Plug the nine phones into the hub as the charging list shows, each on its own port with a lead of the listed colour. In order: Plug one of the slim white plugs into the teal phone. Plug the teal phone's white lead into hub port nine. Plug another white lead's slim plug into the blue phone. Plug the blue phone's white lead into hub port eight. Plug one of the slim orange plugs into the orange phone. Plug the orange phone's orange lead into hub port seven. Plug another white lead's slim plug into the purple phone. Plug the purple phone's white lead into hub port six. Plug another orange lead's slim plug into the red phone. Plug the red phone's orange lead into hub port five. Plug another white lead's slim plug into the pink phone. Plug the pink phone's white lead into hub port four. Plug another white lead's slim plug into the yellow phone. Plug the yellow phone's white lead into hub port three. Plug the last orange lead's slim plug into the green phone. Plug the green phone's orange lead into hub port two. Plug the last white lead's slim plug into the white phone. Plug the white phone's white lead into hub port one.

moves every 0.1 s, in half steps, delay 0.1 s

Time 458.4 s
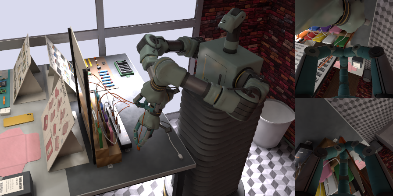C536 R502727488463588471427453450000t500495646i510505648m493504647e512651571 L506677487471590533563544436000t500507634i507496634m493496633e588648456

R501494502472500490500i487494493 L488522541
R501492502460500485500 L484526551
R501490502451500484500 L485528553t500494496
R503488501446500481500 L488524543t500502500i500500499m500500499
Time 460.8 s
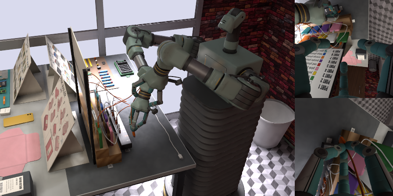C536 R493735523471587460408464488000t500496646i510505648m493504648e493656609 L508666491467592519550534421061t500538641i534481641m467481641e590638460

R438550578552506513500 L516454485485510507500
R440548563549504516500 L514460485487508504500
R448546549542502514500 L512470490490506503500
R463546535531500511500 L509480495
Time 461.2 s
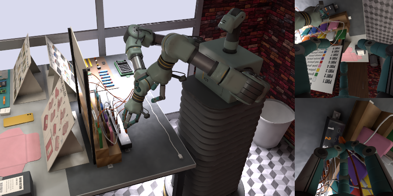C536 R483743534464592485410461481000t500496646i510505648m493504648e495655604 L510660488465593514545530416061t500538641i534481641m467481641e593634462

R474548525519500507500
R486542515
R494534508 L501496504498500501500
R499520504
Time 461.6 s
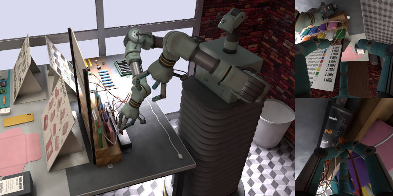C536 R480750537461592493411461478000t500496646i510505648m493504648e494659601 L510659487465593513544529415061t500538641i534481641m467481641e593633462

hold
hold
hold
hold
hold
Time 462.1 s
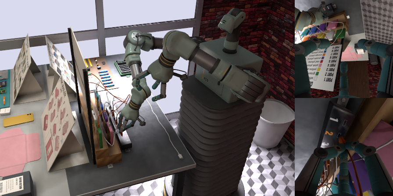C536 R480752537461592493411460478000t500496646i510505648m493504648e494660601 L510659487465593513544529415061t500538641i534481641m467481641e593633462

hold
L503498501
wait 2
R503500503498516507500
R505504503495532512500e508506470 L503498501
R505506503495530510500e504516474
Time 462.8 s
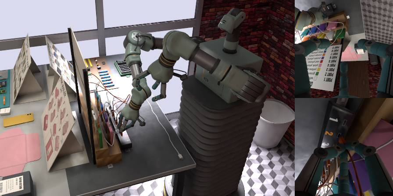C536 R480752537458591494411458484000t500496646i510505648m493504648e495660599 L510659487465593513544529415061t500538641i534481641m467481641e593633462

R504508501496520508500e498530486
R501510502
R499510503
R499510504
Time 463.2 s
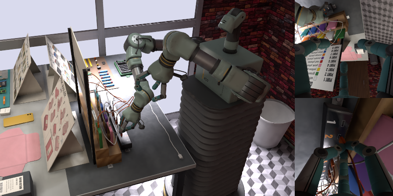C536 R480754537455589497411455492000t500496646i510505648m493504648e494663597 L510659487465593513544529415061t500538641i534481641m467481641e593633462

R501508504
hold
hold
R501504502
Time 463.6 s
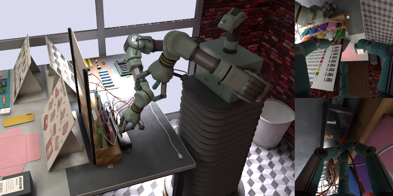C536 R480754537455589497411455492000t500497646i510506648m493504648e494664597 L511659487465593513544529415061t500538641i534481641m467481641e593633462

hold
hold
hold
hold
R503510503
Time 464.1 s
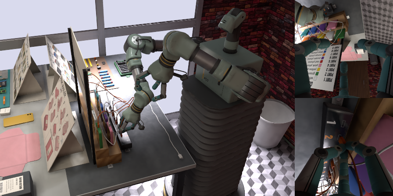C536 R480754537455589497411455492000t500497646i510506648m494504648e494664597 L510659487465593513544529415061t500538641i534481641m467481641e593633462

R506518505
R508522504
R510526505
R510526505
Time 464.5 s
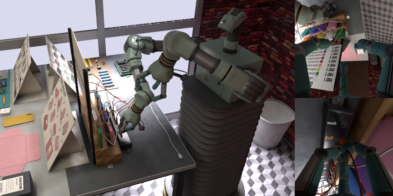C536 R480755537454589496412454493000t500498645i510507648m493505648e494665597 L511659487465593513544529415061t500538641i534481641m467481641e593633462

R510528505
R506522505
hold
hold
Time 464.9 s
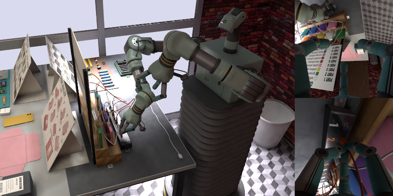C536 R481756537453588496412453493000t500499645i511507648m494506648e494665597 L511659487465593513544529415061t500538641i534481641m467481641e593633462

R504516505t500504498
R504510505t500498500i492494495m506494495
R504506505t500487501i502500497m495501498
R504502505t500484501i508504499m487505499 L501498504t500498498i497502495m503502495
R504498505t500481502i510505500m486506500 L506504506500502500500t500491494i490506492m510506492
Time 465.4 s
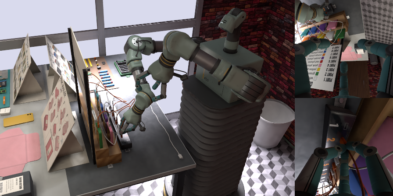C536 R481757537454589497412454492002t500495645i511507647m493506647e494665597 L510659487465593513544529415061t500538641i534481641m467481641e593633462

R506492505t500488501i511504501m487506501 L514512512499504498500t500489492
R510486505i507503500m490505500 L527530519497508497500i491505496m509505496
R516480505i502501500m492504501 L538550528496510495500t500496497i492504498m508504498
R531468505i499500500 L552574538494514494500t500498499i495503499m505503499e520530471
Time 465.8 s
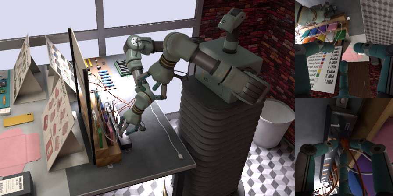C536 R482756538455589497411455492032t500477647i522512646m479512646e494664597 L512662489466593513543528414038t500527633i523487633m477487633e595635460

R544456505t500495500i503502500m495503500 L561596548493518492500t500497500i495503500m505503500
R551440509499496498500t500487500i511506500m491505500 L569612560493522490500t500495500i496503500m504503500
R550430518501494497500t500480500i517510500m487508500 L571622572492526488500t500494500i496502500m504503500
R535424527503486495500 L566624586490528488500
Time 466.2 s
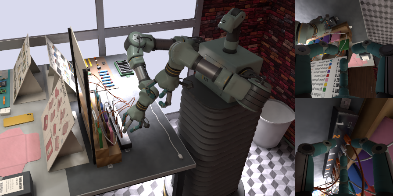C536 R488749539455589496411455491048t500468647i527515647m471516647e496656597 L522677496471595512535522409026t500523633i517490633m483490633e597641455

R519420536502480493500 L557626596490528488500t500496500
R507422544504476492500 L546624607490528488500t500499500
R499422551504474492500 L535620615490526488500t500499499i497502498m503502498
R494424556503472491500 L529616621492526488500t500498500i500501500m500499500
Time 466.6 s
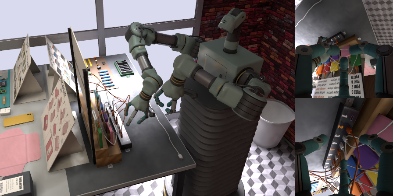C536 R491737544459591493411458481072t500456647i538522647m463522647e496648608 L531698511479597511522515404020t500519633i515491633m485492633e590648455

R492426563503470491500 L523614623492526488500t500498499i498501499m502501499
R490428568503470491500 L518612626492526488500t500496499i496502498m504502498
R489428573503470491500 L516612627490526488500t500499501i501499501m499500501
R488430575503470491500 L515610629490526488500t500500501i502499501m498499501e382550599
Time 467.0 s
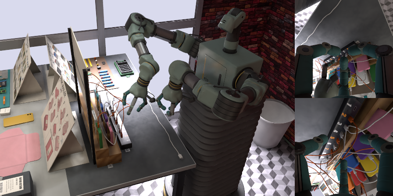C536 R490727552464593489413462468072t500456647i538522647m462522647e496644621 L534714527486599508511510401015t500517632i513493631m487493631e577653462

R486430578505468490500 L515610629490526488500e387554610
R486430576506468492500 L515610629490526488500e394560618
R486426571506468492500 L516612625493526490500e406568623
R488420562504468492500 L511614612493524490500
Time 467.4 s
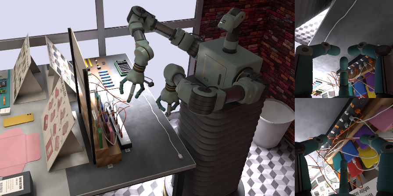C536 R487715565472595485419468451072t500456647i538522647m462522647e499642644 L536734550495600503495503400018t500517633i515492632m486492632e554664484

R488418556503470491500 L506616592493522492500
R489420545503472491500 L496610562
R490428536504474492500 L490598535
R493442525505480494500 L489574512
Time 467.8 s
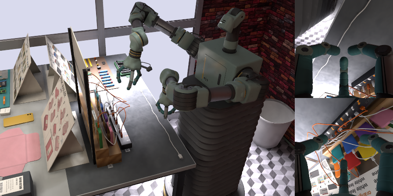C536 R485705574478596483425472439072t500456647i538522647m462522647e502641653 L536751563500600500485500401018t500517633i515492632m485492632e547673496

R495458518503486497500 L492550500
R499474511 L495528497
hold
hold
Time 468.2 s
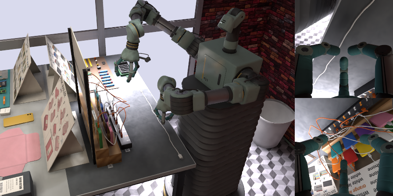C536 R484697577483597483431475432072t500456647i538522647m462522647e504640657 L534761565500600500484500401018t500517633i515492632m485492632e546680499

hold
hold
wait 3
R503498497
R505498494 L503496497
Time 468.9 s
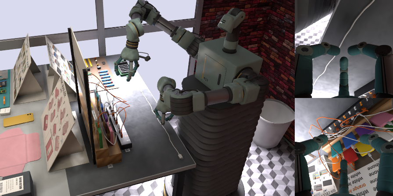C536 R484697578483597483431475432072t500456647i538522647m462522647e504640657 L534762565500600500484500401018t500517633i515492632m485492632e546681499

hold
hold
hold
hold
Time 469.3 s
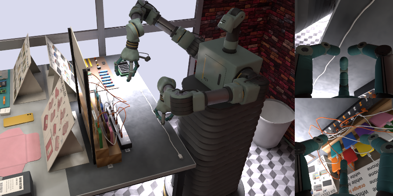C536 R484697577483597483431475432072t500456647i538522647m462522647e504640657 L534761565500600500484500401018t500517633i515492632m485492632e546680499

L504504499
L504514499500498500500
L504532499500494500500
L504544499500492500500
L504550499500492500500
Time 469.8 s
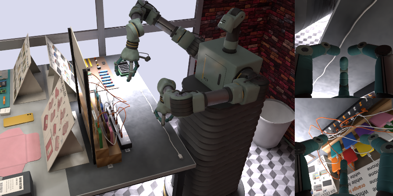C536 R484697577482597483431475432072t500456647i538522647m462522647e504640657 L534765564500600500486500401018t500517633i515492632m485492632e546684499

L504550499
L504542501
L503532501
hold
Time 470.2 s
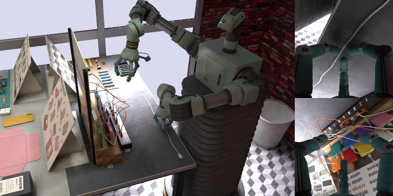C536 R484697577483597483431476432072t500456647i538522647m462522647e504640657 L534772564500600500488500401018t500517633i515492632m485492632e546688500

L504508499
hold
Lt500496500i497502500m503502500
Lt500495500i496502500m504502500
Lm504502500
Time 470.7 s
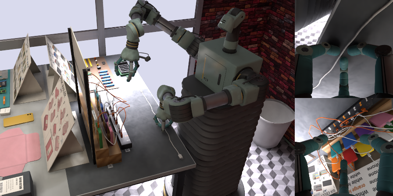C536 R484697577482597483431475432072t500456647i538522647m462522647e504640657 L535774564500600500488500401015t500515632i514492632m487492632e546690500

L502500499t500496500i496502500m504502500
Lt500496500i496502500m504502500
Lt500496500m504502500
Lt500496501i496502501m504502501
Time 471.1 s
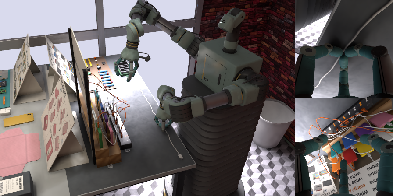C536 R484697577482597483431475432072t500456647i538522647m462522647e504640657 L534774564500600500488500401004t500509632i509495632m491495632e546690500

Lt500496501i496502501m504502501
Lt500495500i496503500m504502500
Lt500499499i495503499m505503499
Lt500497498i496503497m504502497
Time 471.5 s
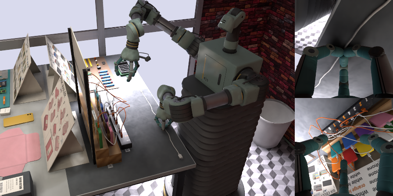C536 R484697577482597483431475432072t500456647i538522647m462522647e504640657 L534773564500600500488500401000t500508634i507496634m493496634e546690500

Lt500493495i492505493m508505493
Lt500490493i488507490m512507490
Lt500489493i488507490m513507490
Lt500490493
hold
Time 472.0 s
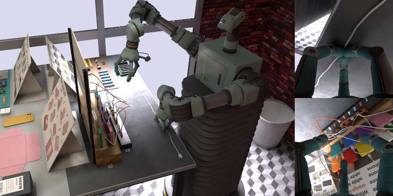C536 R484697577483597483431475432072t500456647i538522647m462522647e504640657 L534774564500600500488500401000t500507633i507496633m493496633e546690500

hold
L504492499m512507490
Rt500504500i496498500m504498500 L503480497
Rt500512500i490494500m510494500 L507460487501502502500
Rt500512500i490494500m510494500 L513440473502504506500
